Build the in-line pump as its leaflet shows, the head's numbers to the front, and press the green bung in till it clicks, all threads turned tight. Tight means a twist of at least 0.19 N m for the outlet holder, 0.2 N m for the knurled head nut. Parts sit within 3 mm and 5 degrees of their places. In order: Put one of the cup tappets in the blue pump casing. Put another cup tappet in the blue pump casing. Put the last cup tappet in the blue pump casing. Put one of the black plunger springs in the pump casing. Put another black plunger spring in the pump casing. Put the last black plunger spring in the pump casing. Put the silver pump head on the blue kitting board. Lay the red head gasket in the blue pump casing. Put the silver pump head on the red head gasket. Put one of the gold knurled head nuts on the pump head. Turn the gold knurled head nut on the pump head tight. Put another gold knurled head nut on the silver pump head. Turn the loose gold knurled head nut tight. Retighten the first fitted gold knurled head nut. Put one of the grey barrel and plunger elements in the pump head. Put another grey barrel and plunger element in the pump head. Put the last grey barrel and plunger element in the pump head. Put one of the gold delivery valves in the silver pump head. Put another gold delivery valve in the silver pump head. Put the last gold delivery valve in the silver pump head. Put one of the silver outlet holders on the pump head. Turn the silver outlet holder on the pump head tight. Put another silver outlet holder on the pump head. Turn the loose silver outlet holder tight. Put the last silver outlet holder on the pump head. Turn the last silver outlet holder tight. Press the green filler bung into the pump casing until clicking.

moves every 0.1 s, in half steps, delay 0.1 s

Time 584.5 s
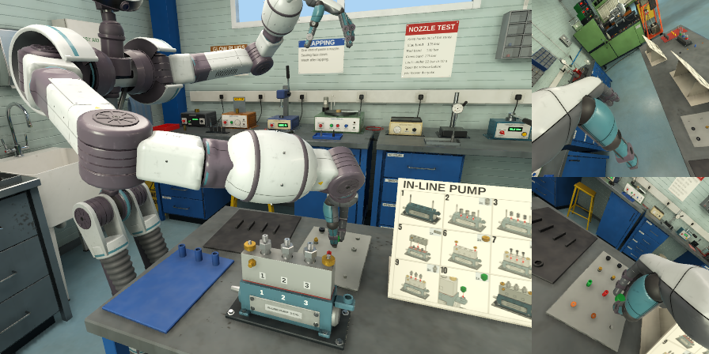C519 R545606440500600501536499593010t522541652i534572654m508572654e433530387 L554478548500600501401499511119t521514652i530370654m506370654e491486640

R515484400e505492498
R507484398e499490493
R497484395e491488487
R485488396e488490485
R473492397499500502500t500517495i498492497m500491496e481492479
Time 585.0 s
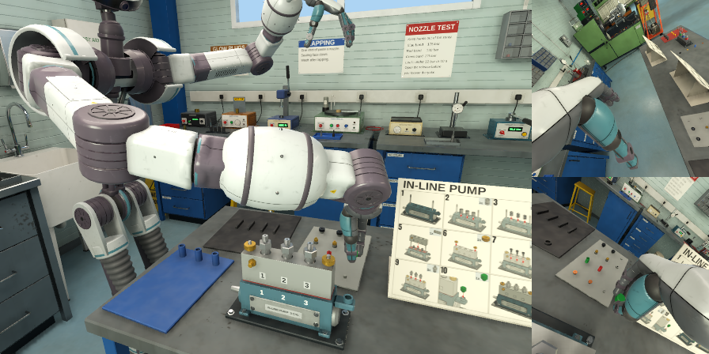C519 R547603412500600500537500593010t522541652i534572654m508572654e431528385 L554479548499600501401499511119t521514652i530370654m506370654e491486640

R467494401t500515495m500492496e478494478
R464502412t500517495m500491496e477498479
R466504425t500516495m500492496e478498482
R478510451
R488520476
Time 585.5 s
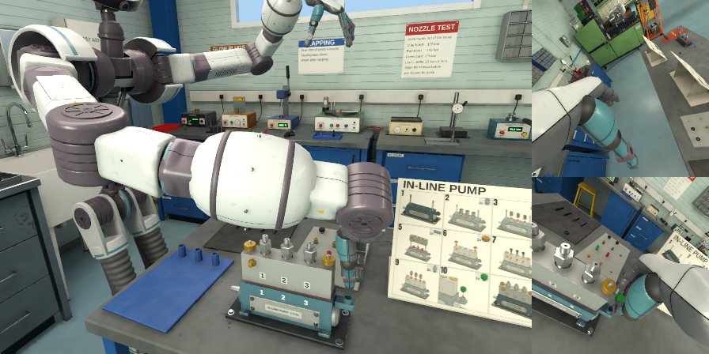C519 R539602391500600500537500593011t521540653i534572654m509572654e426527380 L553478548500600501401499511119t521514652i530370654m506370654e491486640

R496514494t500517495m500491496
Rt500516495
R500498500
Rm499492496
R497502501
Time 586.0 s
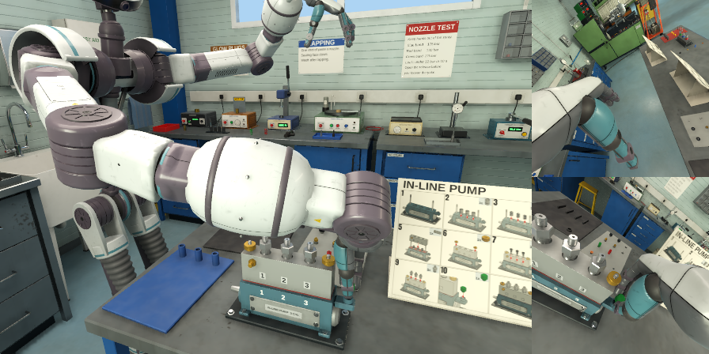C519 R538604389500600500537500593011t521540653i533572654m509572654e426528380 L554479548499600501401499511119t521514652i530370654m506370654e491486640

R499508502
R499516502
R501518503
R502518501
R500516500
